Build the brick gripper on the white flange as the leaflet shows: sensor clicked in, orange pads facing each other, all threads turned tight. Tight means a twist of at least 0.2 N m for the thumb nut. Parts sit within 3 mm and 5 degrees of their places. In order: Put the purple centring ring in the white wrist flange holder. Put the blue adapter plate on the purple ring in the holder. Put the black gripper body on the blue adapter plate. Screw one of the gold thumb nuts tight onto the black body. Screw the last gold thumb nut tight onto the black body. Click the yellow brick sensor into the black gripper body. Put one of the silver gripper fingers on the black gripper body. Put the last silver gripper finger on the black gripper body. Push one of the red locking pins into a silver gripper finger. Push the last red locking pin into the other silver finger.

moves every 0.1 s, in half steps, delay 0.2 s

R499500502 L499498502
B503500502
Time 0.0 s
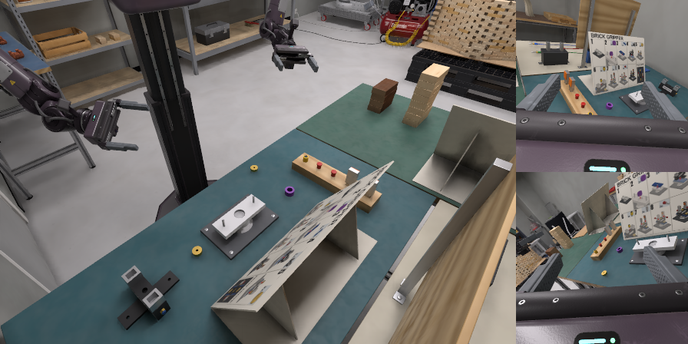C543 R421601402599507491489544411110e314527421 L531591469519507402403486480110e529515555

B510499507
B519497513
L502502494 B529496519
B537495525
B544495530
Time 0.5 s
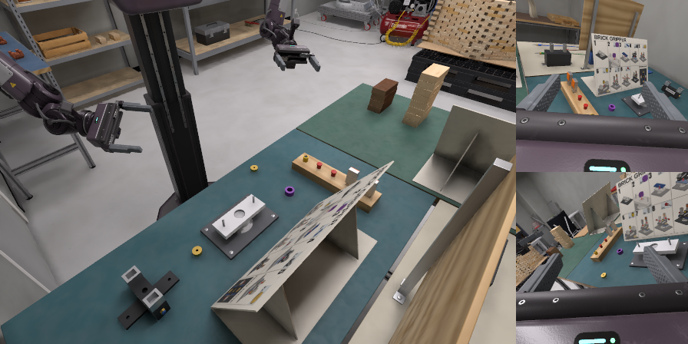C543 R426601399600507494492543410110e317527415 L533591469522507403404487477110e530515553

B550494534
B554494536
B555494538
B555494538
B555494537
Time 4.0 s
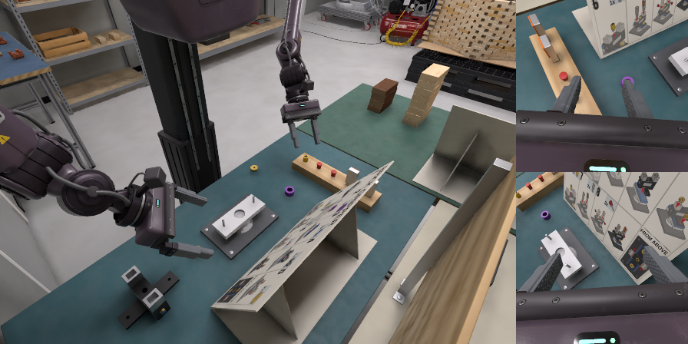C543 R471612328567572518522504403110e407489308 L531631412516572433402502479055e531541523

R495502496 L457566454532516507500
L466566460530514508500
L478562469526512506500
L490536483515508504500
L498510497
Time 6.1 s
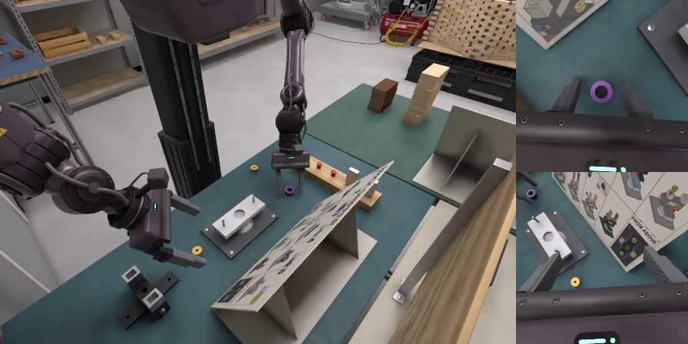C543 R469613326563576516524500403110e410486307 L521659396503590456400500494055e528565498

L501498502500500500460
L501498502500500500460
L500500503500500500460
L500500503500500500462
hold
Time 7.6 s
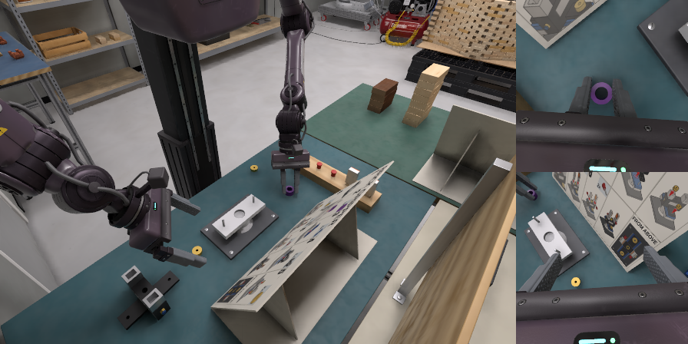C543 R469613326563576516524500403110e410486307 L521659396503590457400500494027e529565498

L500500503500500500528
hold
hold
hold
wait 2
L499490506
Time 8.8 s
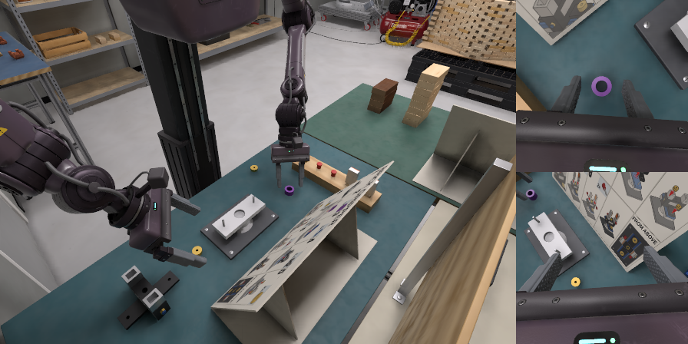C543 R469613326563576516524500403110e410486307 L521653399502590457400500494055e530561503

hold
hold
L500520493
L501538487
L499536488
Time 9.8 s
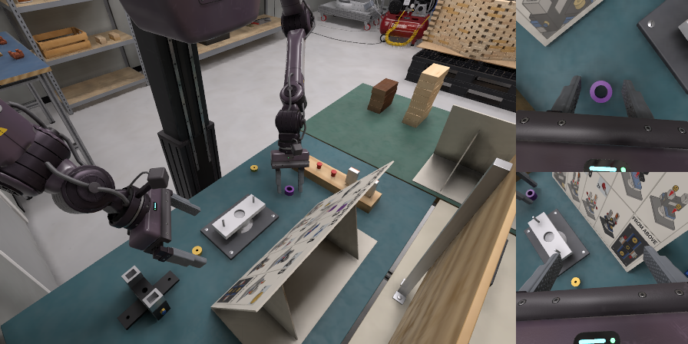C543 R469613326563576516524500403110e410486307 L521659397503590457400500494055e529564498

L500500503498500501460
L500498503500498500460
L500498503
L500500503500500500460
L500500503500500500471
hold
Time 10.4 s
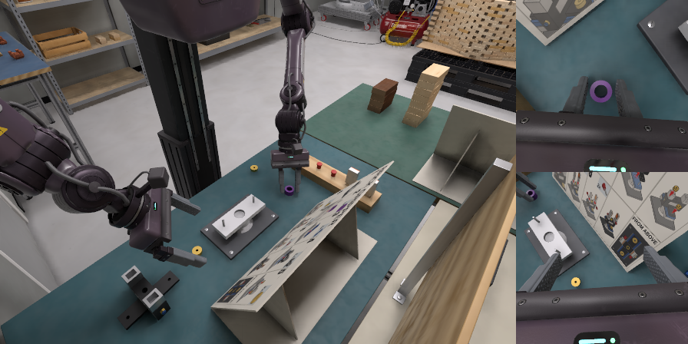C543 R469613326563576516524500403110e410486307 L521659397503590457400500493029e529564498

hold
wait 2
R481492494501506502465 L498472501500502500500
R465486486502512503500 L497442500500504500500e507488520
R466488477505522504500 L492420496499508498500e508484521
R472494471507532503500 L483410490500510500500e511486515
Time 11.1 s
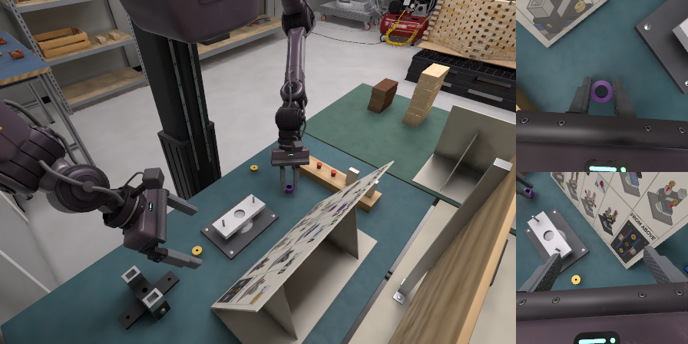C543 R465612324562577514520501402110e411484308 L521653396502590457400500495028e530563501

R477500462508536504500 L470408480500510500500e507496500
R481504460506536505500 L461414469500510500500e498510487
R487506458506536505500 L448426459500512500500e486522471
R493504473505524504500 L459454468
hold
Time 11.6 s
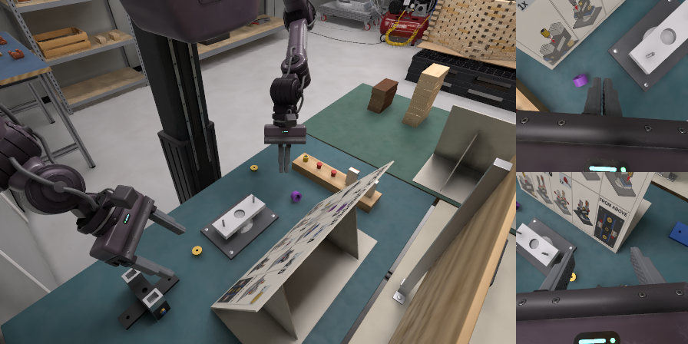C543 R460612313561579499487509401075e409482309 L512629389498590457400500505000e530563500

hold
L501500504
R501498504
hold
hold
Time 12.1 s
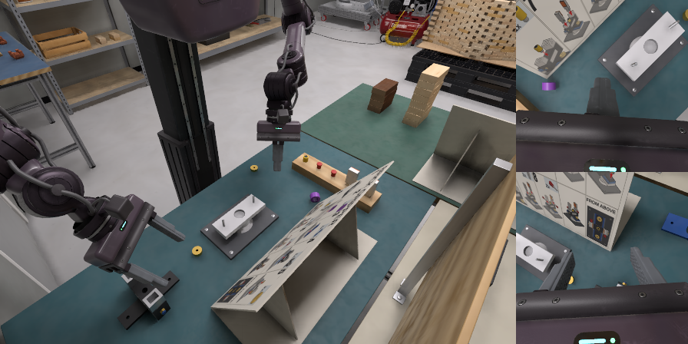C543 R460612312560580497483509402075e409482309 L510627388497590457400500506000e529564498

L525514511503498500540
L555532522506496501540
L573544529507494500540
L584552531509494499540
L587558531509494499540e511498495
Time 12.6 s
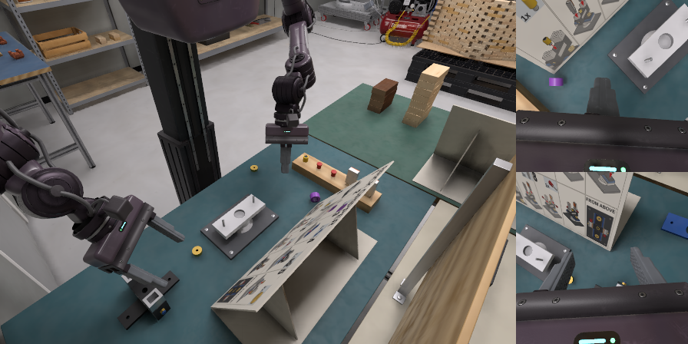C543 R459612312560580497483510402075e409482309 L520633391499592460400500503000e531563499

L580560526508494501540
L562558517507494500500
L542552507506494498500
L520532503
L507508503
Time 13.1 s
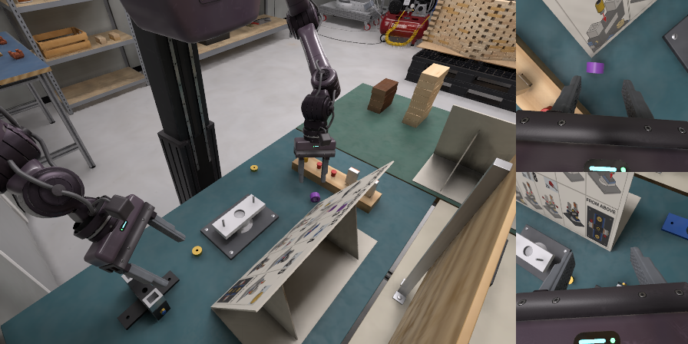C543 R459612312560580497483510402075e409482309 L539650396501594467400500497055e534564496

L500500503500500500500
hold
L500498503
L500502503
L502522496
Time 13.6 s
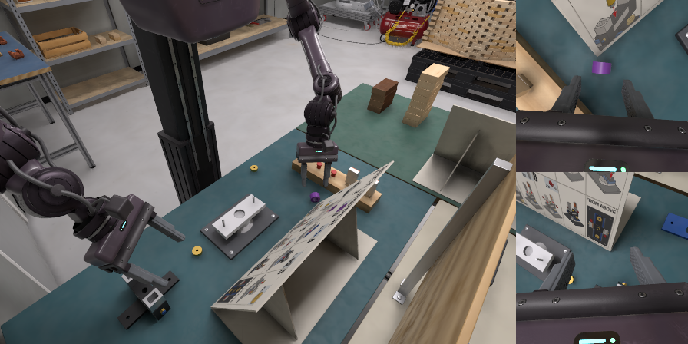C543 R459612312560580497483509402075e409482309 L540651396501595468400500497055e534564495

L502542489
L501542487
L500532490
L500518497
hold
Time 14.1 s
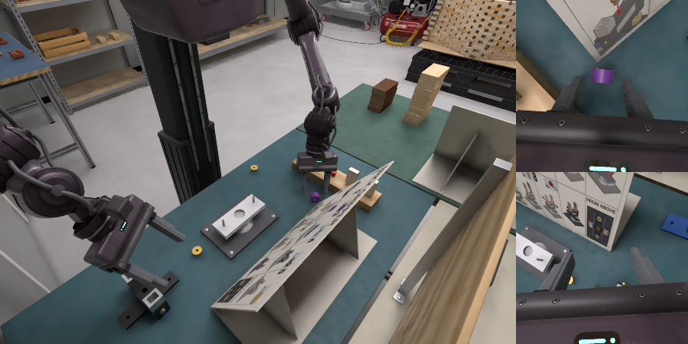C543 R459612312560580497483510402075e409482309 L540660393501595468400500497055e533566489

hold
L498500504500500500460
L500500503500500500460
L500500503500500500460
hold
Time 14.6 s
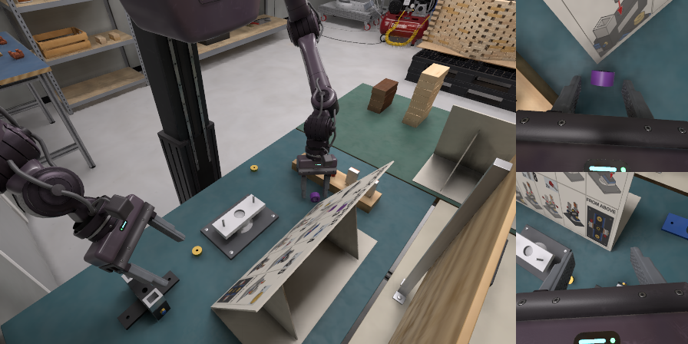C543 R459612312560580497483509402075e409482309 L540661393501595468400500497055e533566489

L500498503500500500460
L500498503500500500464
hold
hold
hold
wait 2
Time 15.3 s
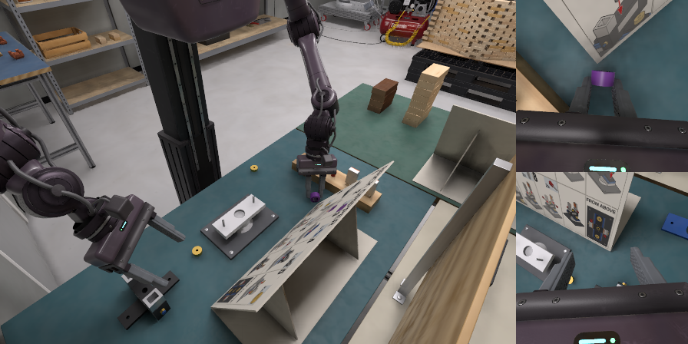C543 R459612312560580497483510402075e409482309 L540661393501595468400500497027e533566489

hold
R503504488504514502500 L500480503501496504500e491502501
R508512470505530504500 L497460502503490510500
R507518463506534505500 L494454502507484517500
R507520463508536504500 L491458501509478523500
R509518461508536504500 L488458501510476525500
R509518461507534507500 L486458501510476525500
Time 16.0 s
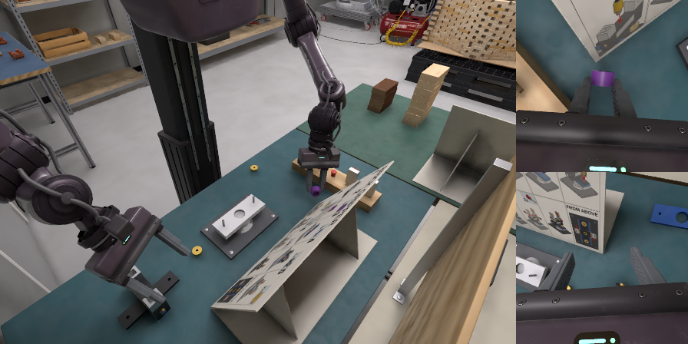C543 R461616305557582489463513408075e406485309 L539653393495595471401491488027e532567489

R507518463507534507500 L483458497510474525500
R507518463506536505500 L479460495510474527500
R507518463506536505500 L476462495510476527500
R506518464506536505500 L473462493510476525500e513504463
R506518464508536504500 L470464492510476525500e532496472
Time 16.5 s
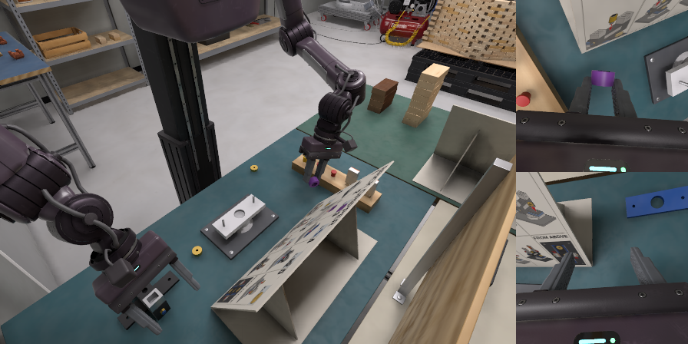C543 R464622293546586476431517430075e399494311 L534641392476594476414468461027e527571480

R506518464508534504500 L470466492512476526500e538492477
R507518465507534507500 L469468491510474527500e540488483
R506520464507536507500 L465470489509474526500e541484488
R506520464506536505500 L462472488509476526500e533486488
R505518466506534505500 L461476487509476526500e527488490
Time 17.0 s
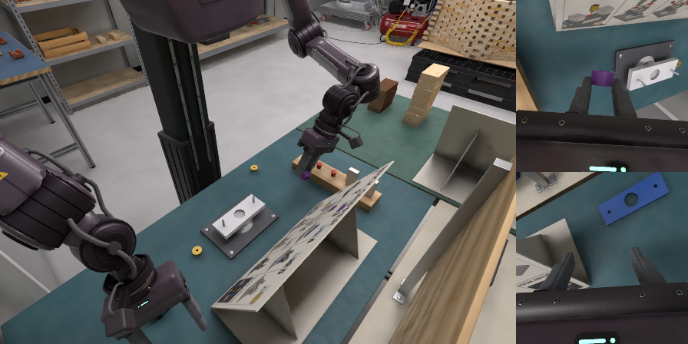C543 R466628282532590470411518458075e392511317 L525632388460589478435455438027e536569475

R505518466508534504500 L459478485509476526500e526490491
R507520465508536504500 L462480485510476525500e523490494
R507520465506536505500 L462484485510474525500e519490496
R507520468506534505500 L458486483509474526500e516490498
R505522469507534507500 L457488484509476526500e513492498
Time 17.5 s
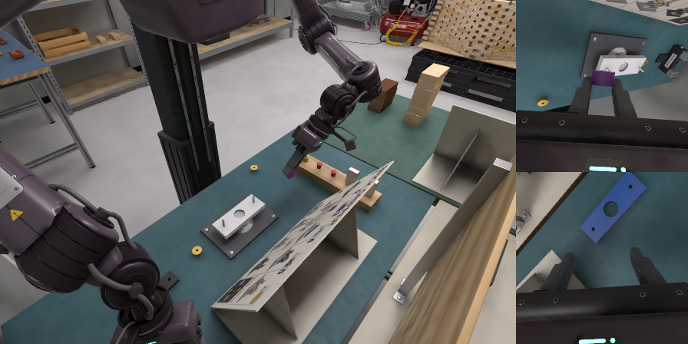C543 R468634271517593468402515492075e395532322 L514626384445580475464450421027e542566474

R505522469509536506500 L459490485508476524500e509494499
R505522469508536504500 L458494483508476524500e494504499
R505522469506534505500 L458498483509474526500
R503522470506534505500 L458502483509474526500
R503524470506536505500 L460502482509476523500
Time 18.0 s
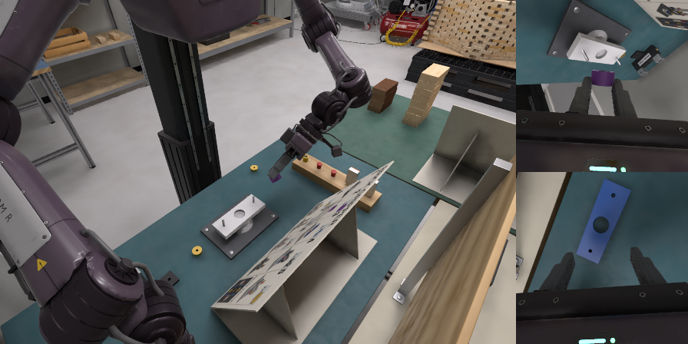C543 R469641263504596472403510523075e406544323 L504624379435569468492452413027e543565474

R503526473506536505500 L460506482509476523500
R501528477506534505500 L462510485509474526500
R500532483506534505500 L464512484509474526500
R497532490506532505500 L467516485509476523500
R496518495504520502500 L468520486508476524500
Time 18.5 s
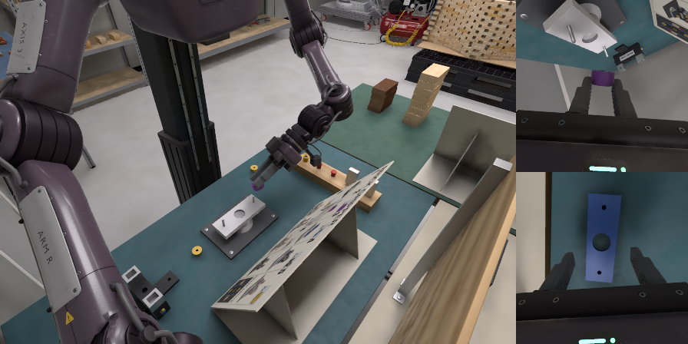C543 R470650254490598481418502557075e429552321 L492627373429555456527464411027e532570475

L469524488509474526500
R497496502498502501500 L472526488510474525500
L477528489509476523500
L483532490509476523500
L487536492508474524500
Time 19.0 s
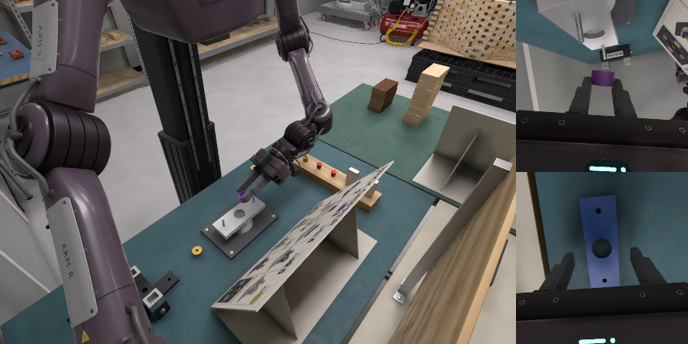C543 R469653254486598484423500564075e434552320 L485633369429544445552480417027e524573475

L492538496509474526500
L496534498509476523500
L498520501507486513500
hold
hold
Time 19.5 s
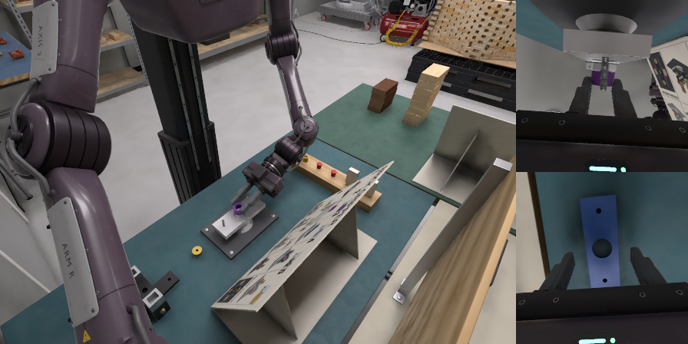C543 R470653254486598484423500564075e435552321 L482643367435534432572500431027e515575473

hold
hold
hold
R499496506
hold
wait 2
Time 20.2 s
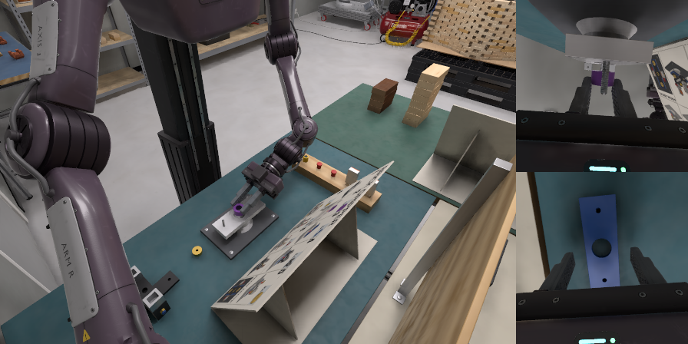C543 R470653254486598484423500564075e434552321 L482643367435534432572500431027e515575473

L500506503
L500512503
L498510501
L498508501
L500508503
L500508503
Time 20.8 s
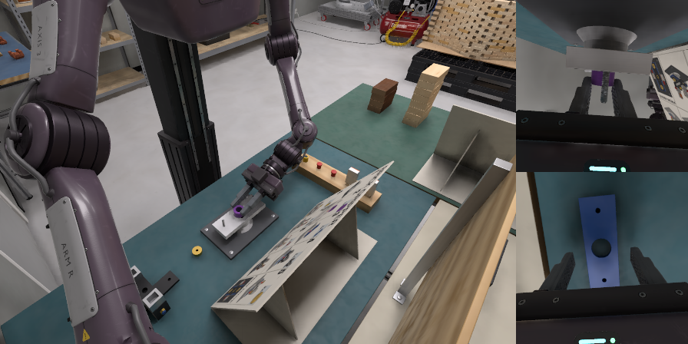C543 R470653254486598484423500564075e434552321 L482645367435534432572500431027e515575471

L500506503
L500508503
hold
hold
hold
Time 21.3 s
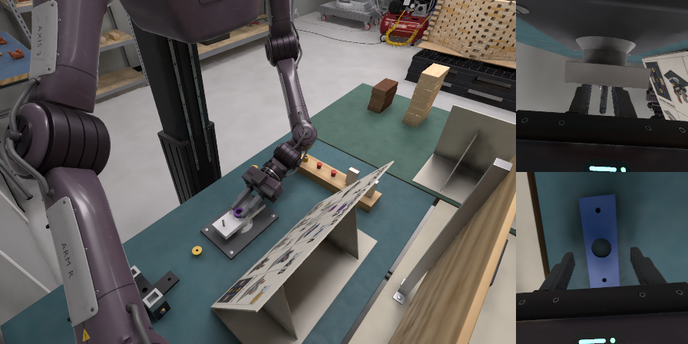C543 R470652254486598484423500564075e434552321 L482647367435534432572500431027e515575470

R497518500 L501502504501500502519
R495538496
R495538496
R496526498
R498512501
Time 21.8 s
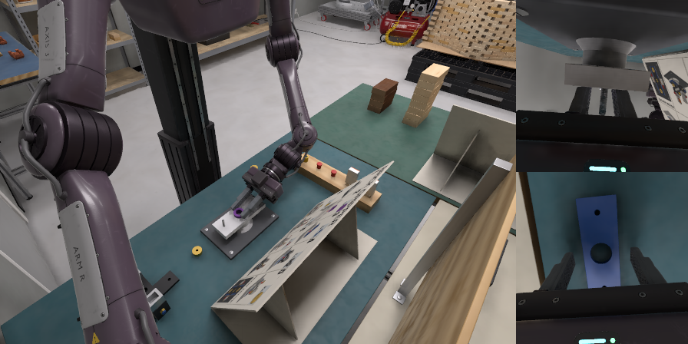C543 R469659253486598484423500564075e441551320 L482647367434533433572502430036e516575469

hold
hold
R497498502500498500460
R497496502500500500460
R498496504500500500460
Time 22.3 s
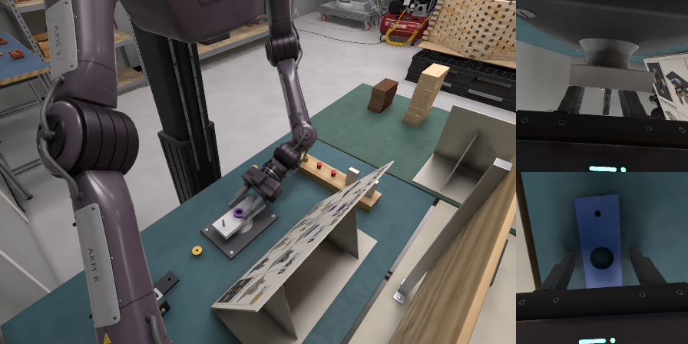C543 R469661252487598484423500564075e444551320 L482647367434533433572501430045e516575469

hold
R500498503500500500460
R500498503500500500490
R500498503499500498490
R500498503500500500490
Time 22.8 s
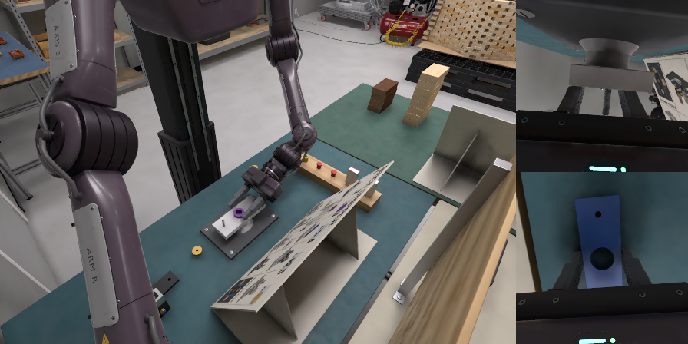C543 R468661252487598484423500564051e444551320 L482647367434533433572501430045e516575469

R500498503500500500500
hold
hold
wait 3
R501466504 L519492513
R499434508 L534486530
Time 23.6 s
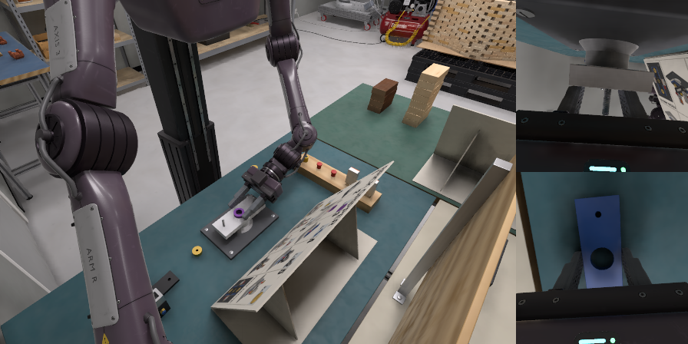C543 R468661252487598484423500564051e444551320 L482647367434533433572501430045e516575469

R488410521 L534480540
R479398540 L532480541
R471398556e414480503 L534480540499500498500
R469408567500502500500e425476505 L534482537496502495500
R470418574e431476508 L527486530492510486500
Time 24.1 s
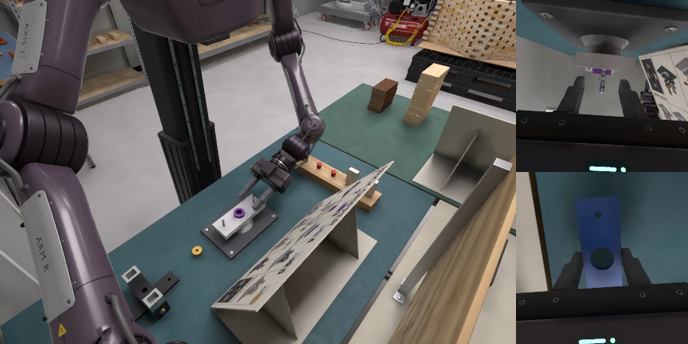C543 R466641258487598483423501564051e419549321 L490643375435534432572501431046e519573480

R469426577e433460499 L521492522488518477500
R469432584501502502500e433434486 L516494518486522473500
R470438591e439412477 L514494519486522473500
R473444599503502500500e450398475 L517494520486520473500
R473448603e464388474 L515492521484520472500
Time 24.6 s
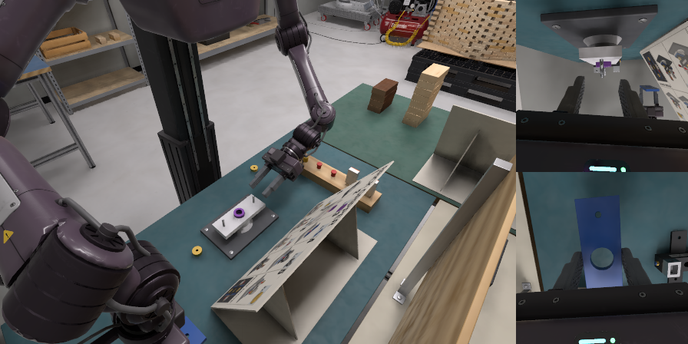C543 R458623276487598483424501565051e403539321 L496641381433539437563485424046e524571484

R476454606502502499500e479396481 L517494520486522471500
R480458608502504499500e492420489 L518494519487522472500
R488462610e500450493 L518494519487520472500
R491470603e502484499 L517494517486518473500
R494480576e501510504 L511496512489514481500
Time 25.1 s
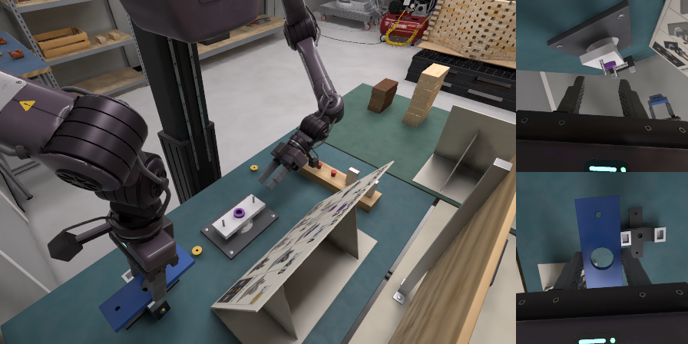C543 R452610303487598484425501566051e394511315 L501639386433549445539460417046e531568487

R498488548e501520504 L507496507495508489500
R501494532e505522504 L506498505497506492500
R501496529e507524503 L504500505497506492500
R502494530500502500500e509514496 L504498505497506492500
R502492533e514506492 L505496506495504494500
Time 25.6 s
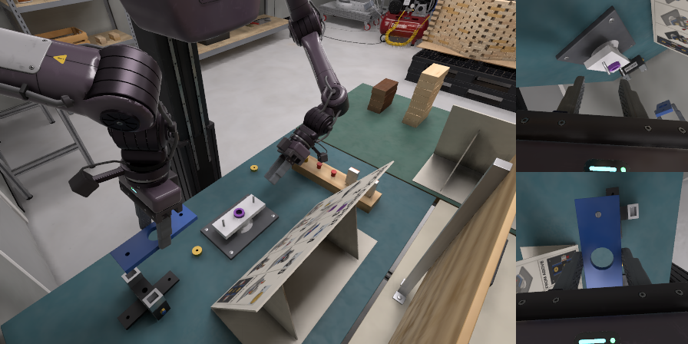C543 R451605322487598484425500566051e394512315 L504638389435556449520448417046e535566489

R502492530e517502490 L506498508495504494500
R502494530e519496486 L505498506497506492500
R503496528e522498486 L504498505497506492500
R503498525e524498485 L504498505496504495500
R504498526e528500484 L504498505496504495500
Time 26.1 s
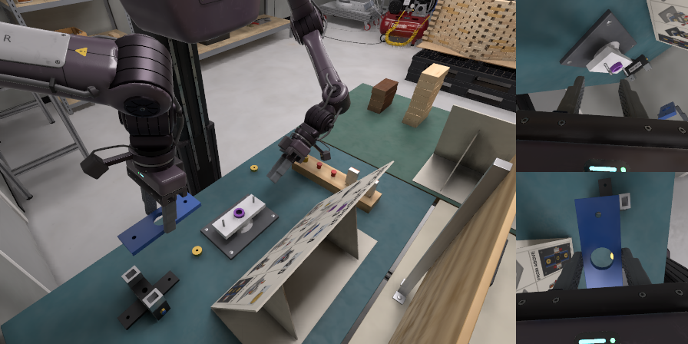C543 R451604329487598485426500567051e397512313 L506638390437559450513444418046e536565490

R504496526e530498483 L505498504497504492500
R504498526e533500484 L504498505497504492500
R504498526e533500484 L505498506496504495500
R503496525501500502500e535496484 L505498506496504495500
R503498525e537496483 L504498505498504494500
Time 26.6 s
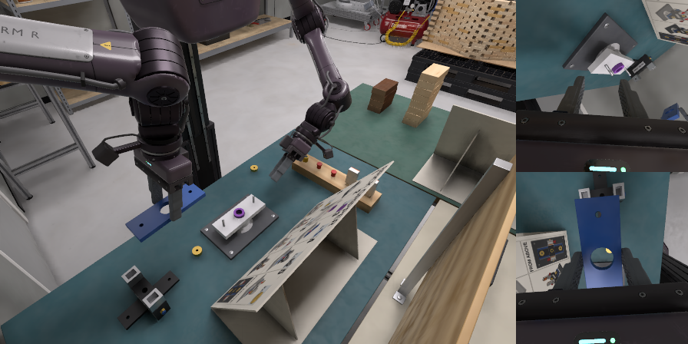C543 R453604336487598484426501567051e406512308 L507638390438561451506441419046e538564491

R504498526e540498483 L504498505498506494500
R516504545500502500500e581508476 L509496506493510487500
R529510570e645514472 L516496508489514481500
R543518580e683522486 L520496510488518477500
R556530581e687528513 L525494511486520473500
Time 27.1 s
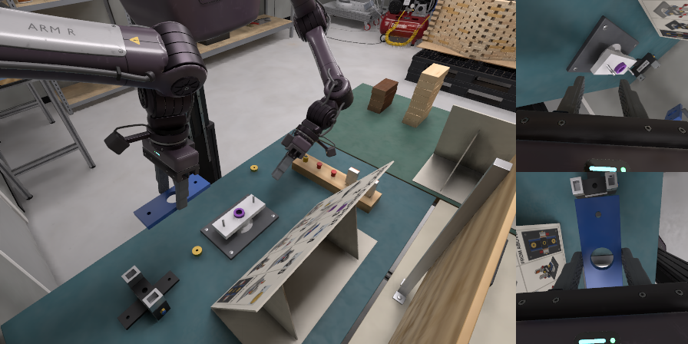C543 R455605344486598485426500568051e418512304 L509637391440564452497438421046e539563492

R565546576500502500500e673528535 L524492510484520472500
R567558565e634532546 L521494509486520471500
R567566548e586542547 L522494506486520471500
R561578533502502499500e551544540 L522492504487522472500
R551586520 L522492499487520472500
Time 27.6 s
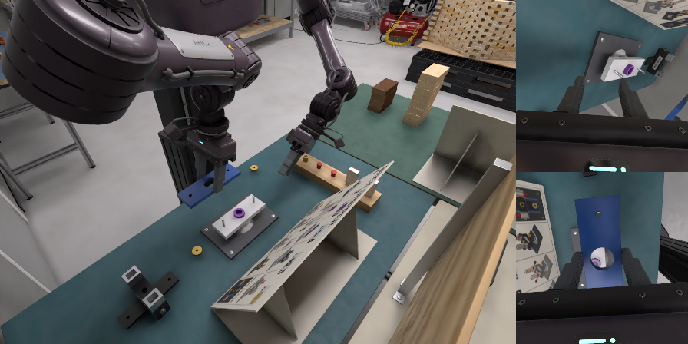C543 R473618365485598484427500568051e469523311 L516636394450573454464434435046e544558495

R537588507 L525496497486520471500
R521570502 L522496496484522472500
R507532500 L522494496486520473500
R500506500 L524494495487520472500
L524494495486520471500
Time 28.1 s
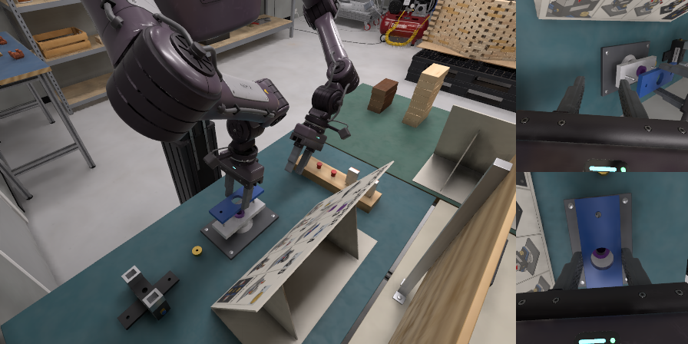C543 R483639368485598485428500569051e473533318 L523635393461579453435440454046e547555497

L525494494486520471500e502494506
L523494491486522471500
L523494491484520472500
L523494491484520472500
L521494492487520472500
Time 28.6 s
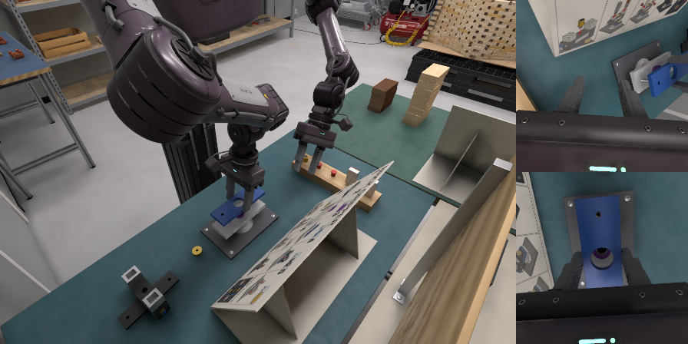C543 R483639368486598485428500569051e473533318 L530633391473582449413457476046e548552499

L522492489487520472500
L522494489486520471500
L520494490484520472500
L520494490484522472500
L521494488486522471500
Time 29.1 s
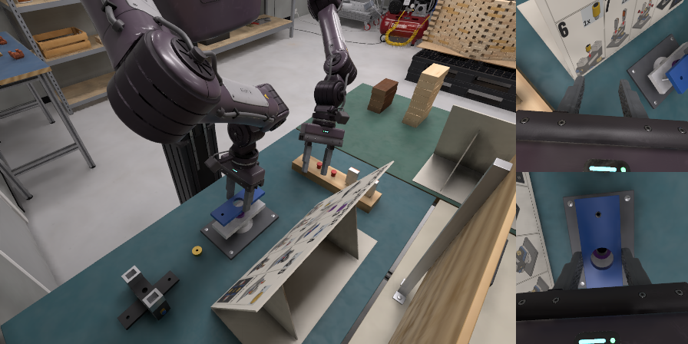C543 R483639368486598485428500569051e473533318 L536632389484580443403478497046e550550500

L516494491490516475500
L508496497
hold
hold
hold
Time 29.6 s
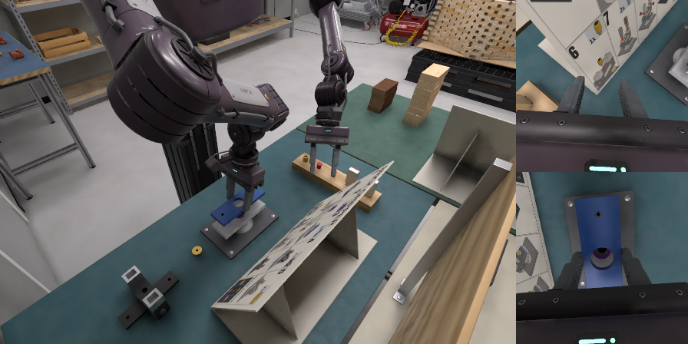C543 R484639368486598485428500569051e473533318 L541631386491577437401500514046e550549501

hold
L497498500
R496500498 L496500498
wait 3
R498504501
R498512501
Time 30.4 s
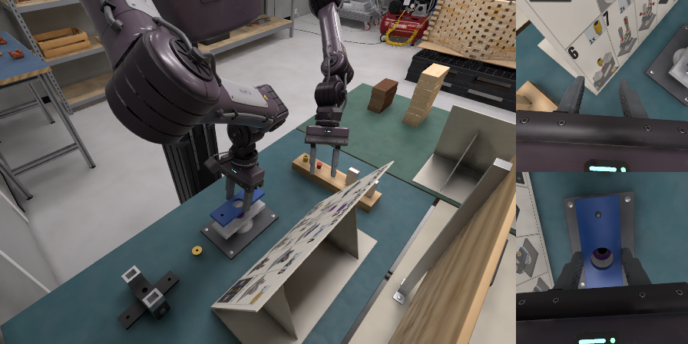C543 R483639368486598485428500569051e473533318 L541631386491577437401499513046e550549501

R498512501
R497508500
R497506500 L496498501
R497506500
hold
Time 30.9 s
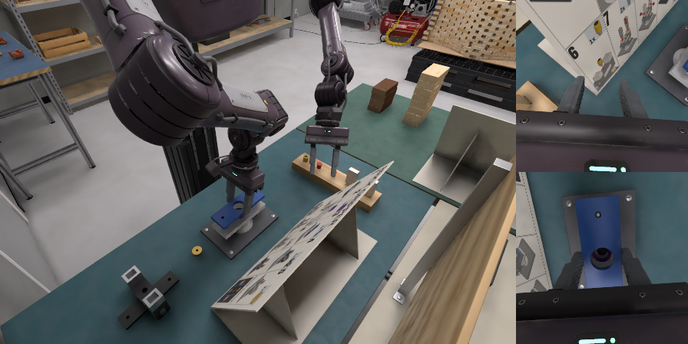C543 R483642368486598485428500569051e473534319 L541631386491577437401499513046e550549501

hold
hold
R498508501
R498516501
R497520500
R497520500
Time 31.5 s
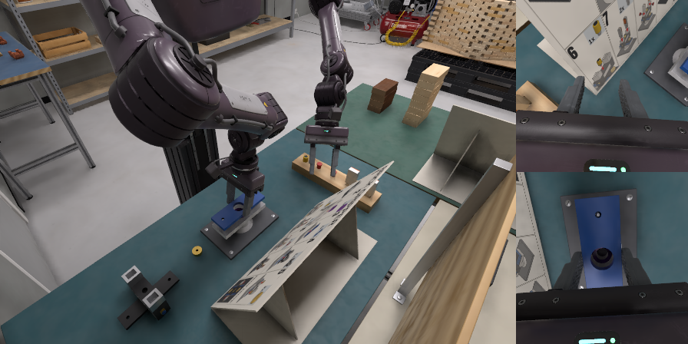C543 R483644368486598485428500569051e473535320 L541631386491577437401499513046e550549501

R498514501
R498508501
R498504501
hold
hold
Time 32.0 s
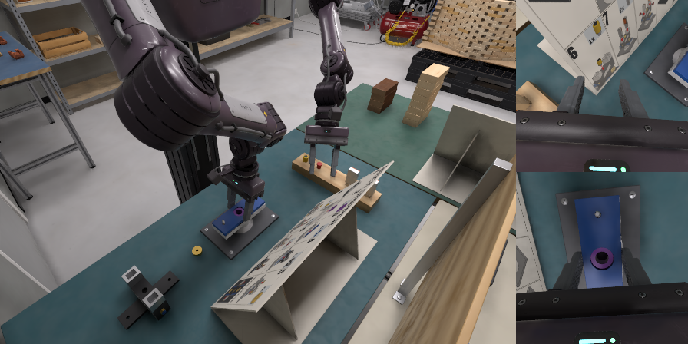C543 R483648368486598485428500569051e473537321 L541631386491577437401499513046e550549501

R498502501500500500518
hold
hold
hold
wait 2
L498498501
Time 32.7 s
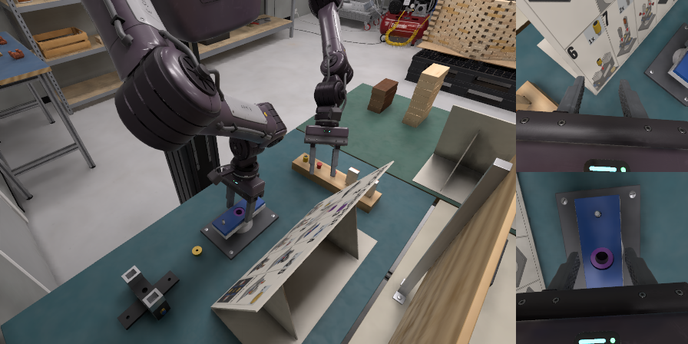C543 R483649368486598485428500569068e473537321 L541631386491577437401499513046e550549501

hold
R497484500499498498500
R497458500499496498500e507476490
R498440497497488500500
R497436490492476499500
R498438480487468499500
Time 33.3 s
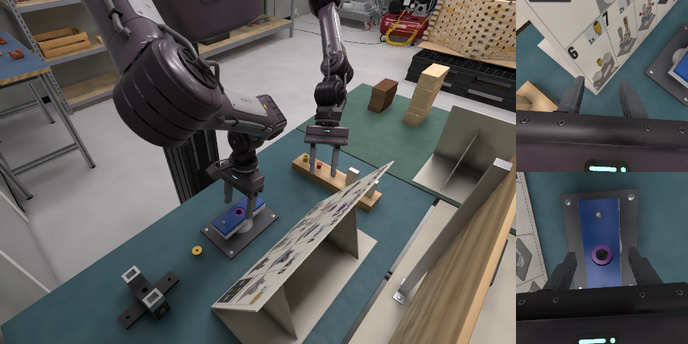C543 R483643368487598484426501567069e473535320 L541631386491577437401499513046e550549501

R495442469487464499500
R492448459487464499500
R490458448487466499500
R488466442487466499500e493460480
R487472441487464499500
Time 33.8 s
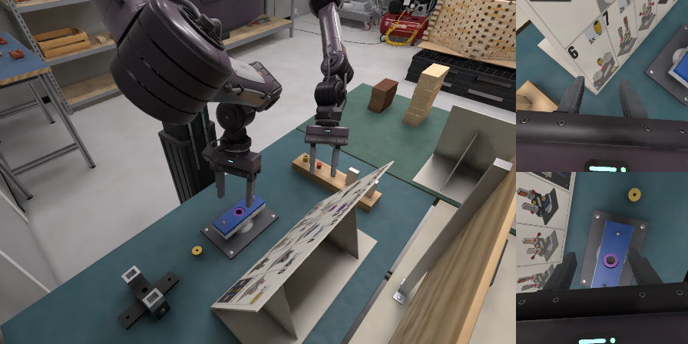C543 R482626358496595469408508537069e476524316 L541631386491577437401499513046e550549501

R488476439487464499500
R490480438487466499500
R489482437487466499500e447464464
R487484438489464498500e415464458
R487488445490468500500e405468460
